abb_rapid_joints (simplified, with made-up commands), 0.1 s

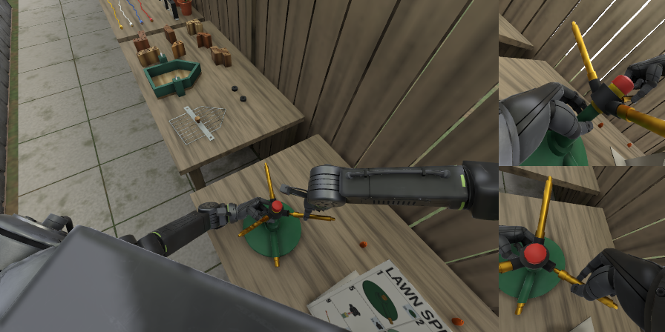R joints 82 24 -117 112 55 -71 104, 391 -48 185, -38 -2 -93, 92 -9 -38, 2, tips 14 29 105, 13 50 106, 6 37 56, -8 35 50, -18 34 45. L joints 4 20 -34 62 143 -52 -46, 390 38 99, -19 -98 -4, -98 19 -1, 16, tips 13 -25 104, 20 -53 105, 6 -54 105, -9 -36 47, -18 -35 43. Torso joints 912. Base. Camera 121 23 769, 52 18 -83, 33 -94 0
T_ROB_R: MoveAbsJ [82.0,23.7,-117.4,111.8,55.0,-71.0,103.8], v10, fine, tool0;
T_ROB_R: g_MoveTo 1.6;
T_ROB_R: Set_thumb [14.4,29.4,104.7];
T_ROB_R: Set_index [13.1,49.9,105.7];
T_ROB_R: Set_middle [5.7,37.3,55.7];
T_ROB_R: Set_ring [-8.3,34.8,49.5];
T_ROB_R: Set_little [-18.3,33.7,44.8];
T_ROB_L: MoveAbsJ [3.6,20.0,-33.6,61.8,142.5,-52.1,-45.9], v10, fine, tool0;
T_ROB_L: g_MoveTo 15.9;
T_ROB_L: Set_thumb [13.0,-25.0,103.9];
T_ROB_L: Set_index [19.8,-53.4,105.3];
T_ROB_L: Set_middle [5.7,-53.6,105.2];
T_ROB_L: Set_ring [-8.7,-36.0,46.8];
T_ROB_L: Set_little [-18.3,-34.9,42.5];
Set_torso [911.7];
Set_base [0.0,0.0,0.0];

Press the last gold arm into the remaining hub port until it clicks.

T_ROB_R: MoveAbsJ [81.6,22.9,-117.2,111.2,54.9,-71.1,104.1], v40, fine, tool0;
T_ROB_R: g_MoveTo 0.0;
T_ROB_R: Set_thumb [14.9,36.5,102.7];
T_ROB_R: Set_index [14.1,43.5,103.8];
T_ROB_R: Set_middle [5.7,37.3,55.8];
T_ROB_R: Set_ring [-8.4,34.8,49.6];
T_ROB_R: Set_little [-18.1,33.7,44.8];
T_ROB_L: MoveAbsJ [3.5,20.1,-33.5,61.9,142.6,-52.1,-45.9], v10, fine, tool0;
T_ROB_L: g_MoveTo 1.1;
T_ROB_L: Set_thumb [14.6,-43.0,97.9];
T_ROB_L: Set_index [17.7,-41.5,101.2];
T_ROB_L: Set_middle [4.9,-42.9,100.5];
T_ROB_L: Set_ring [-8.8,-36.3,46.4];
T_ROB_L: Set_little [-18.0,-34.9,42.5];
Set_base [0.0,0.2,0.0];
